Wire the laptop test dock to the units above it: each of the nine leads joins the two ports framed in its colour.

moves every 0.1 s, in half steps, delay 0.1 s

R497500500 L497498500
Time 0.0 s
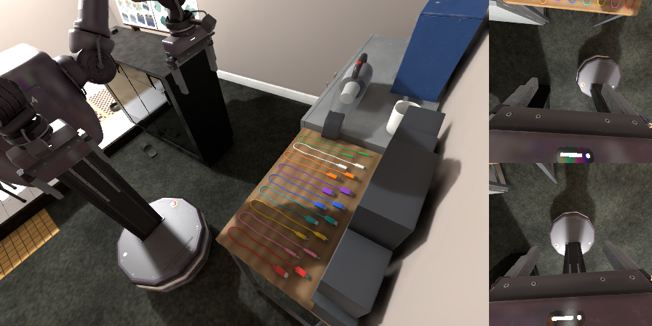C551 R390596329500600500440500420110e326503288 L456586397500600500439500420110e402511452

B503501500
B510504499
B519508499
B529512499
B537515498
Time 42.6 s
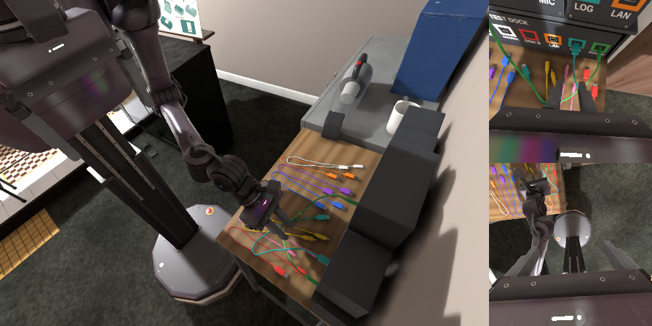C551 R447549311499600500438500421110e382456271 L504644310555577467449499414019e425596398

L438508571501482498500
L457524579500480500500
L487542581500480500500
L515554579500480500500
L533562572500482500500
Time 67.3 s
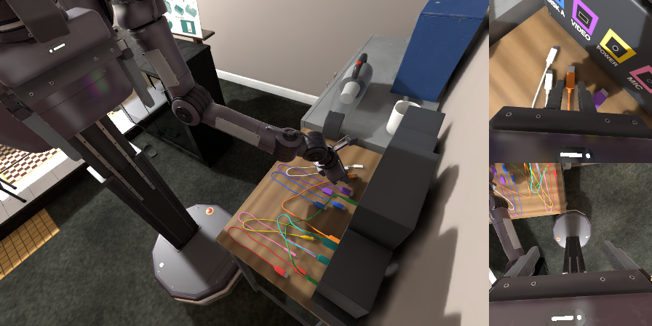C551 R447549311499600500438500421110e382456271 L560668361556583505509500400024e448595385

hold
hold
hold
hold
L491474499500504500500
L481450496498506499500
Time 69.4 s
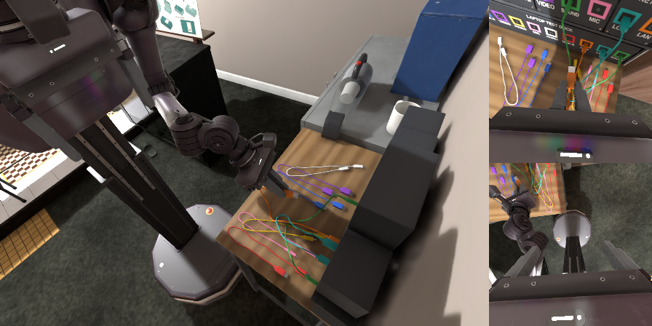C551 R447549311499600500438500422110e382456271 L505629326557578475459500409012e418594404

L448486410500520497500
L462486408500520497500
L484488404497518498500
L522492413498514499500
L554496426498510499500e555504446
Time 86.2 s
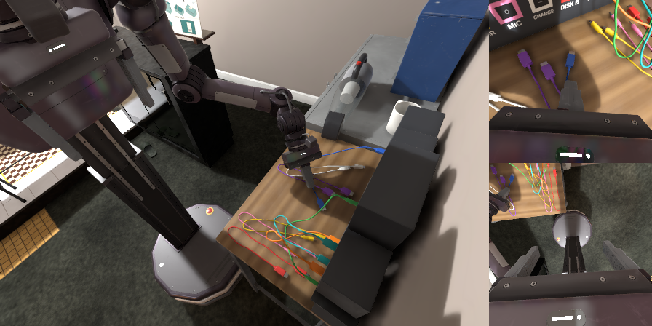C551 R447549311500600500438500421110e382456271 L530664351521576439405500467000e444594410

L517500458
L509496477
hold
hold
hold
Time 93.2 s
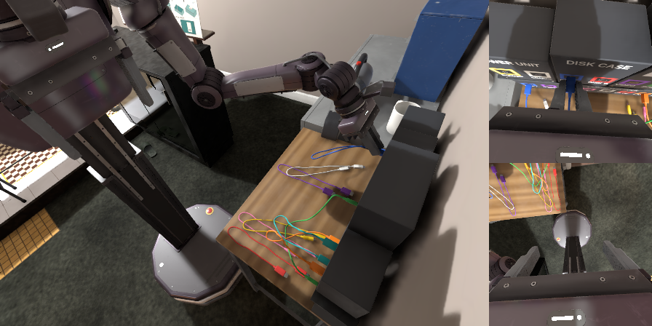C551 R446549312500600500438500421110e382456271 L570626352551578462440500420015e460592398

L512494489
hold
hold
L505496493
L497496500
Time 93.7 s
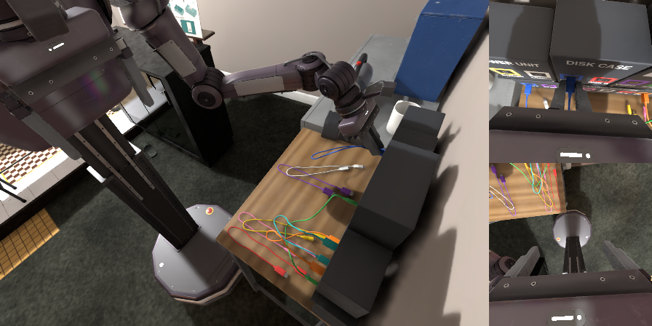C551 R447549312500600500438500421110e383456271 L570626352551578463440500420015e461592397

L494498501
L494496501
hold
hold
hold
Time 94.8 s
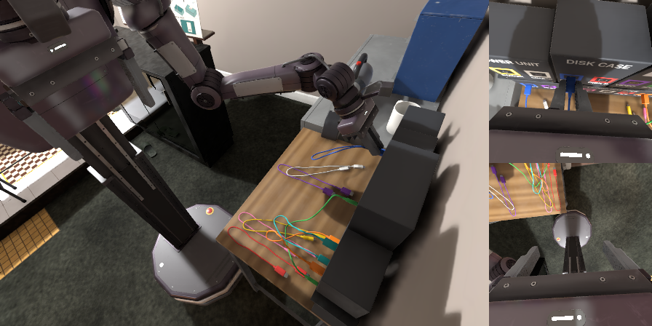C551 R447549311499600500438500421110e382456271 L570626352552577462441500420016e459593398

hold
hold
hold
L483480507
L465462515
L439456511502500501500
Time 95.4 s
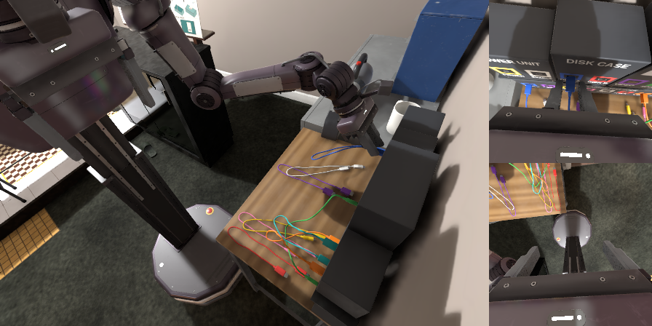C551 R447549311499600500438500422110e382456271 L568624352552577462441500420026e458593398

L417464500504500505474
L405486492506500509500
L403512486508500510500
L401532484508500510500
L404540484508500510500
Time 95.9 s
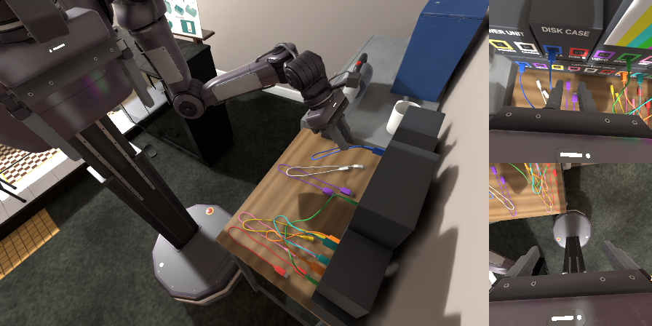C551 R447549311499600500438500422110e382456271 L547619352548581465441500419017e443596394

L405544485508500510500
L405546485506502512500
L411548481508502510500
L415552475506500509500
L421560469506500509500
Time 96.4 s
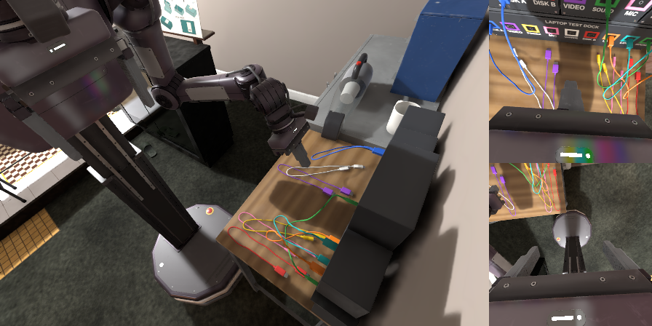C551 R447549311499600500438500421110e382456271 L521631348539587471440500420000e427594409

L425564464506500509500
L429564462506500509500
L433564460504500508500
L437560461505500506500
L442554464505502506500
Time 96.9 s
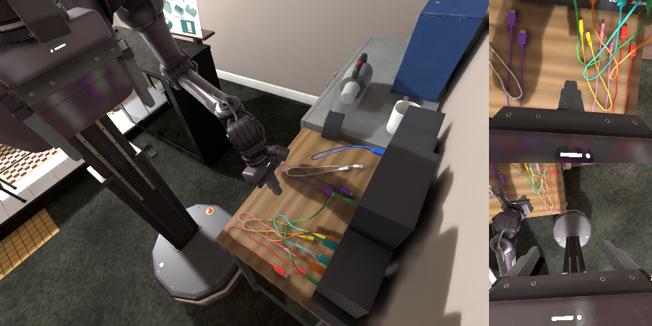C551 R447549311499600500438500422110e382456271 L501649338532592476441500420000e433589425

L453542472504502505500
L467528481502500504500
L482512490
hold
hold
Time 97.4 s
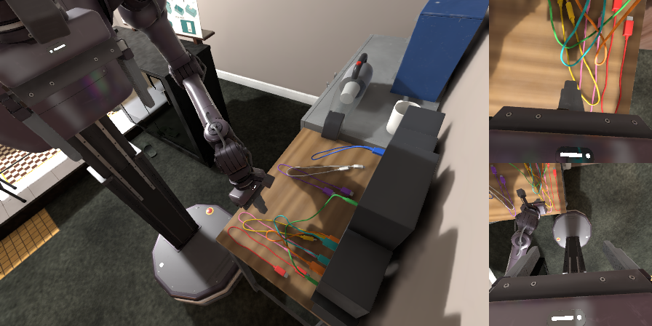C551 R447549311499600500438500421110e382456271 L491660331528594480440500420000e439590423

hold
L501508496502486501513
L503516492502472504500
L506518492502468504500
L506520492502470504500
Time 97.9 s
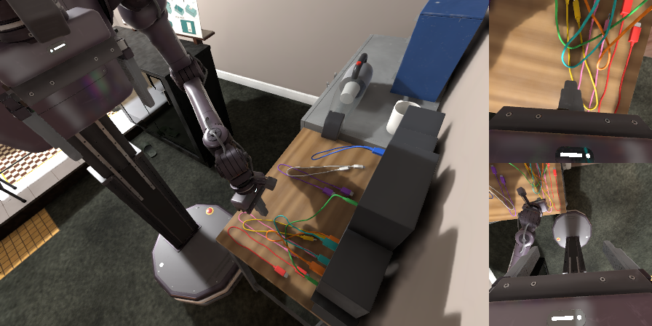C551 R447549311499600500438500421110e382456271 L491662330528595484452500412003e440591421

L509524491500472503500
L512524494500476503500
L512520494502486501500
L511514495
L505506496500498500500
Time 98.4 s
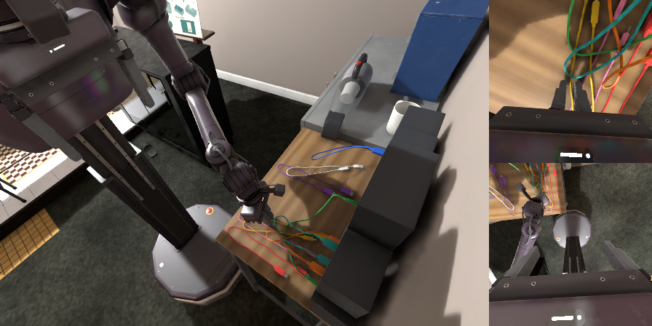C551 R447549311499600500438500421110e382456271 L495668328529595492471500404013e442594412

hold
hold
L499498502500500500487
hold
hold
L497500500
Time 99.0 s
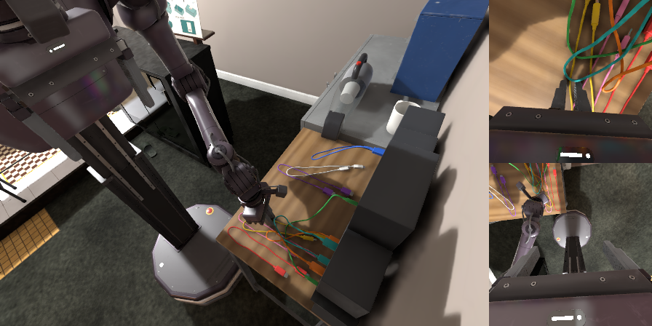C551 R447549311499600500438500421110e382456271 L495669328528596492472500404007e442594411

hold
hold
hold
hold
hold
L499498502
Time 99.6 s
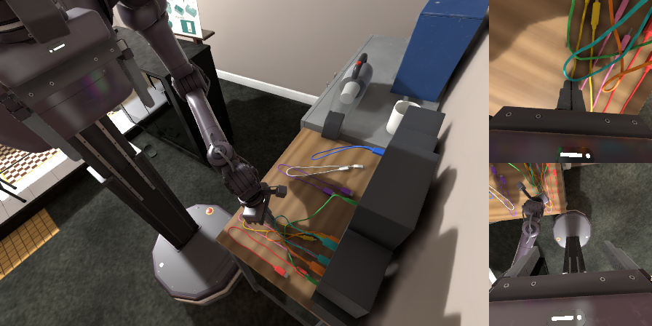C551 R447549311499600500438500421110e382456271 L495669328528596492472500404001e442594411

hold
L499500502
hold
hold
hold
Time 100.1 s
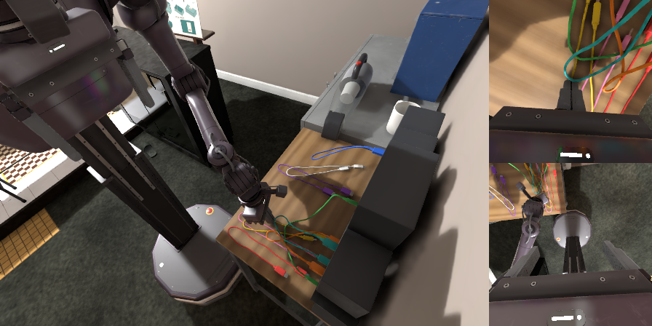C551 R447549311499600500438500421110e382456271 L495669328528596492472500404001e442594411

L481494516500512500500
L464488534500524500500
L458488546498530499500
L461490553498534499500
L468494560500534500500
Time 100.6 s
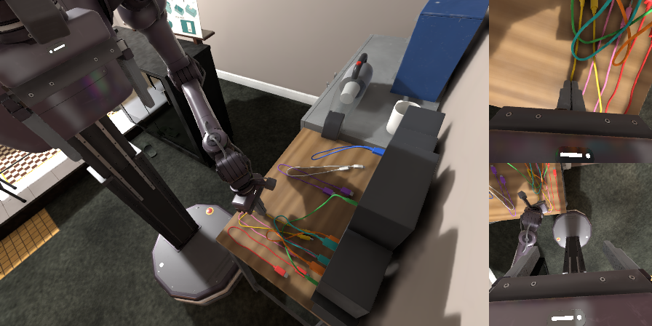C551 R447549311499600500438500421110e382456271 L488667336526595486454500411001e438591421

L477496564500534500500e476468562
L482500568500536500500
L486502573500536500500
L488504577500534500500
L489506575500530500500
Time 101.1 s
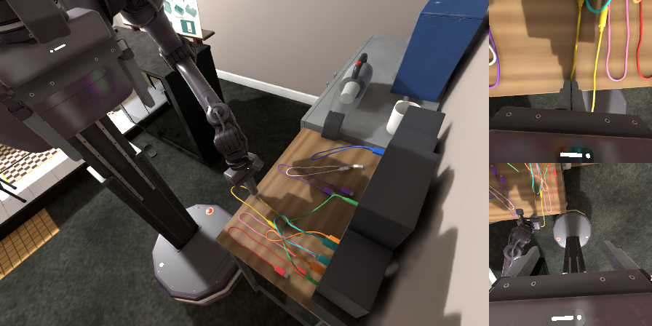C551 R447549311499600500438500422110e382456271 L483667355520595478427500432001e432582438

L494504561500524500500
L495502545500518500518
L496502524
hold
hold
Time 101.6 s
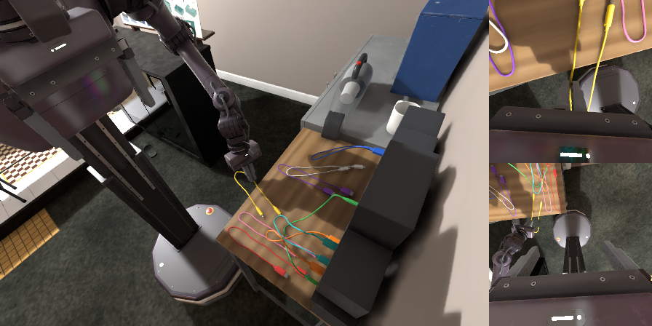C551 R447549311499600500438500421110e382456271 L482668367516595475416500445011e432573448

hold
hold
hold
hold
L498494499
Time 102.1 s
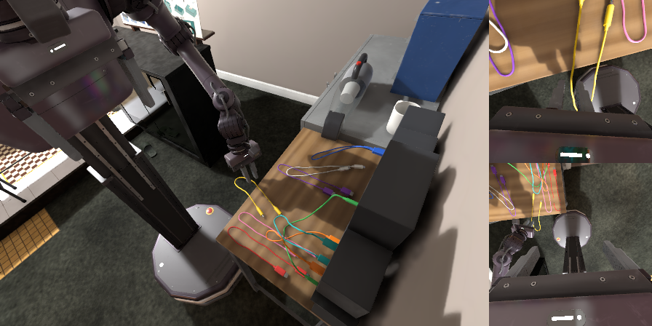C551 R447549311499600500438500421110e382456271 L482668367516595475417500445019e432573448

L502476494498500499500
L510458485495500497500
L525452468491496491500
L533454452485494490500
L532462454487494491500
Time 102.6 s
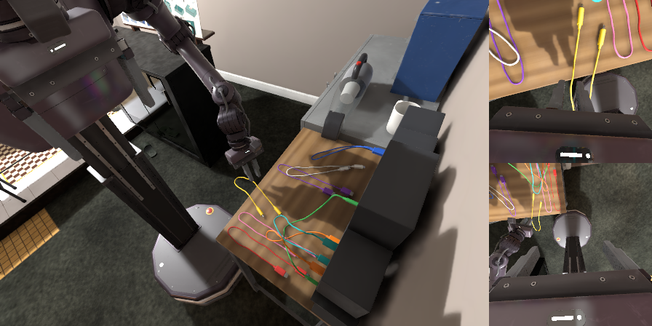C551 R447549311499600500438500421110e382456271 L486660362521593470418500443019e432572448

L525474468490496493500
L511486484493498495500
hold
hold
hold
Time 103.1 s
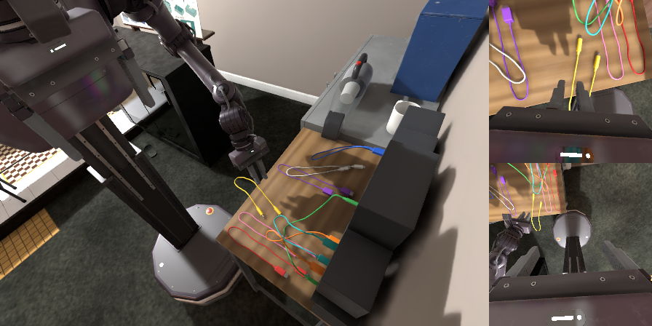C551 R447549311499600500438500422110e382456271 L491655356526590465419500441019e433574447

hold
L497500498
hold
L497498498
hold
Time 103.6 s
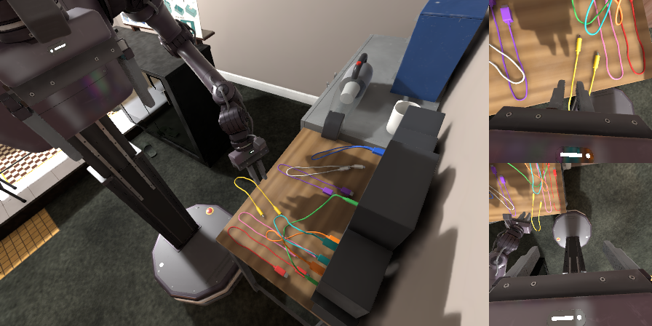C551 R447549311499600500438500421110e382456271 L490655356525590465419500441019e432574447

hold
hold
L508514479492502494481
L518528457485504490503
L525536440481504485500
L529534430478504482500
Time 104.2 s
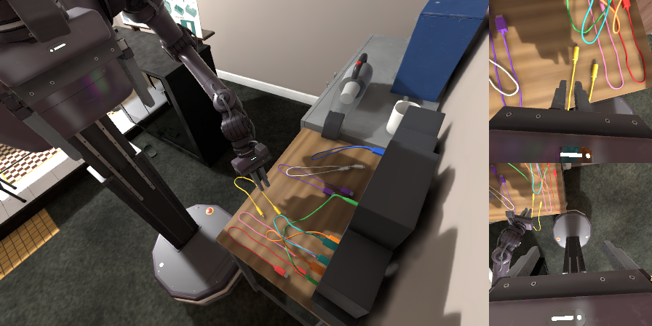C551 R447549311499600500438500421110e382456271 L493659350529586457418500443006e433577444

L527524441480504486500
L523510457487504491500
L510502478493502495500
hold
L497498500
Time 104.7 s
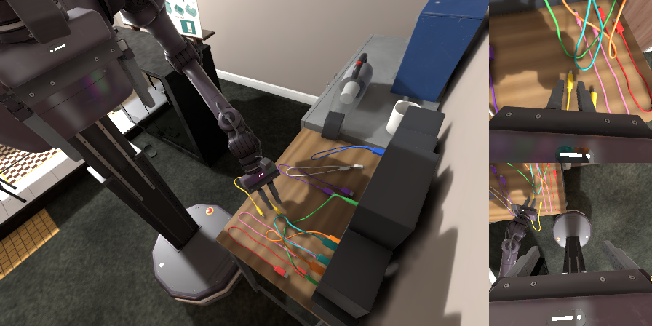C551 R447549311499600500438500421110e382456271 L499664338535577446416500445022e436583436

hold
hold
hold
L502508494
L505516489500502500500
L502516490
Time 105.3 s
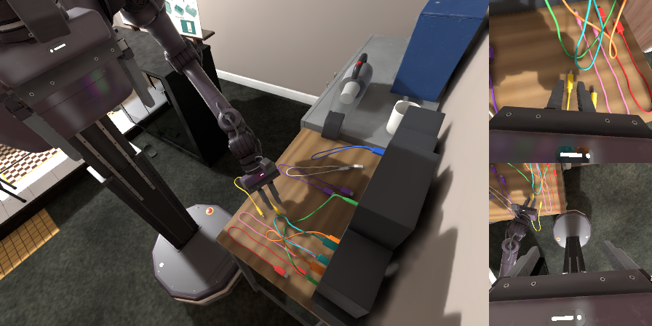C551 R447549311499600500438500422110e382456271 L500665337535577446416500445022e436584435

L501514496500502500500
L498508499
L497502500
hold
L497500500500500500478
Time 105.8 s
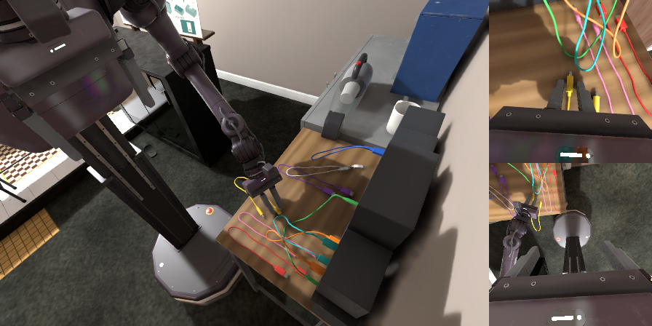C551 R447549311499600500438500421110e382456271 L501668336534576446416500446022e437585433

hold
hold
hold
hold
hold
hold
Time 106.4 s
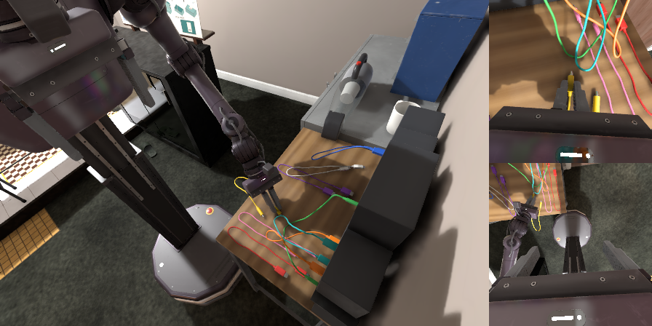C551 R447549311499600500438500421110e382456271 L501668336534576446416500446009e437585433

hold
L495476507500498500500
L494450513500496500500
L500428524501494498500
L505416538500492500500
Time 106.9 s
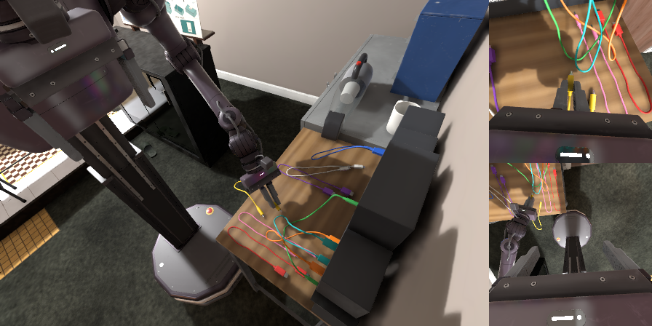C551 R447549311499600500438500422110e382456271 L500661338535577446417500445009e436583436

L514416549498490499500
L524426560498490499500
L534442573500490500500
L543458579500490500500
L550480582500488500500
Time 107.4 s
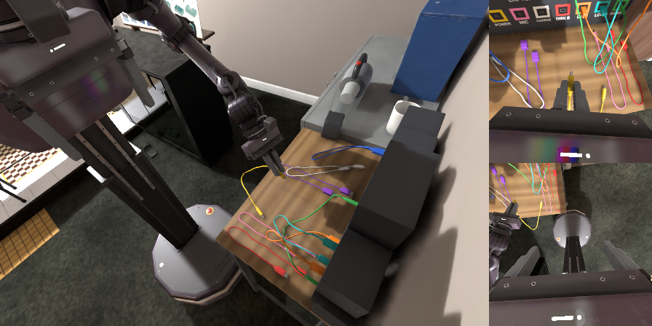C551 R447549311499600500438500421110e382456271 L507642355540576450422500437009e434572449

L554500584501488498500
L555518582501488498500
L557530576500490500500
L560544561500488500500
L564550538500488500500
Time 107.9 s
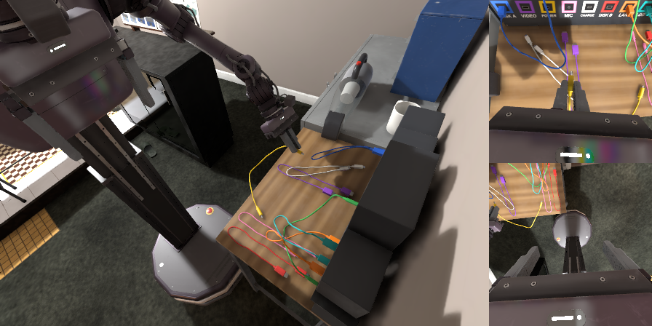C551 R447549311499600500438500422110e382456271 L523645377545576454429500429009e435566454

L573538497501488498500
L580520463501488498500
L581508444502488501500
L577502439502490501500
L575498438500494500500
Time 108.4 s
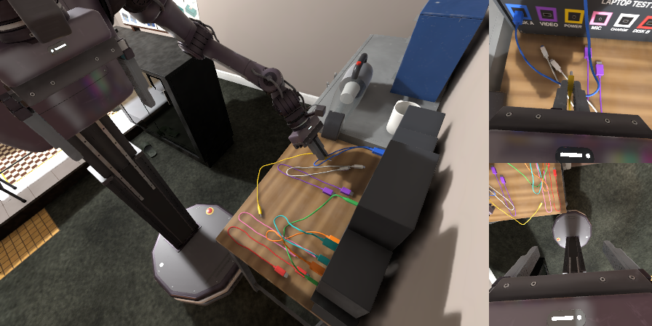C551 R447549311499600500438500421110e382456271 L545653371550577460438500422009e448576443

L571498440498496499500
L564498447
L554500455
L539500466
L528498478
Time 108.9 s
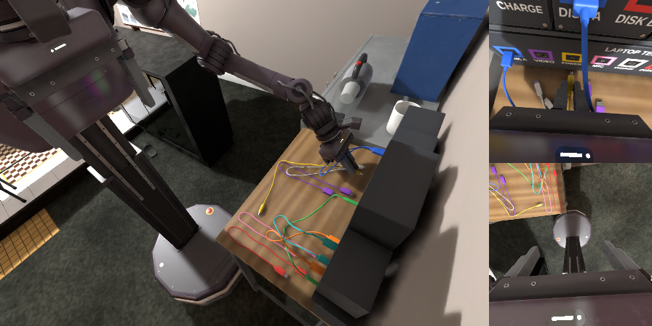C551 R447549311499600500438500421110e382456271 L563654356551576461440499420009e464583426

L512498489
hold
L498496499
hold
hold
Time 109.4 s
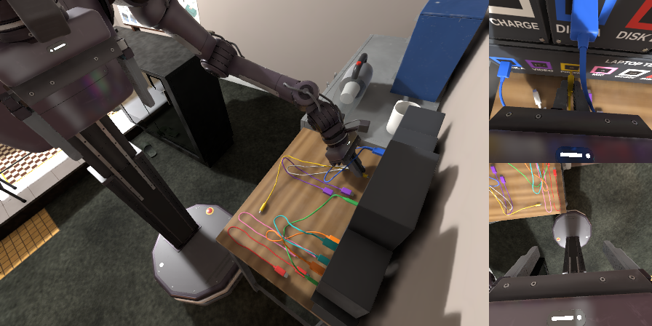C551 R447549311499600500438500421110e382456271 L566654354552576461440500420009e467583422

hold
hold
L498496499
L500496497502500501500
L503496495
L505498493
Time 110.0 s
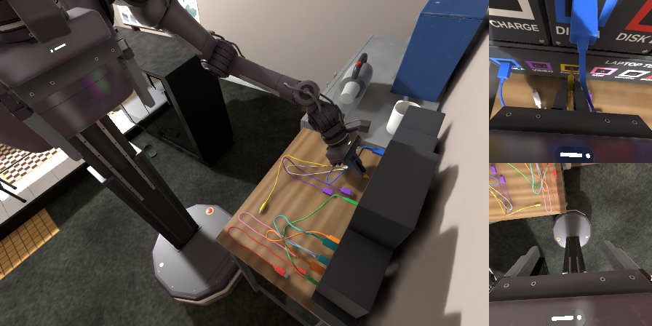C551 R447549311499600500438500422110e382456271 L566654354551577461440500420009e468583422

L505498493
L506496495
L511496491
L516494487
L521494483
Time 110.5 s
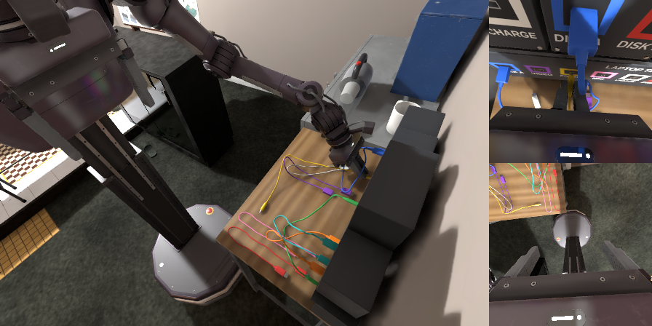C551 R447549311500600500438500421110e382456271 L568654353551577462440500420009e470583419

L525492481
L524490483
hold
hold
L520490485
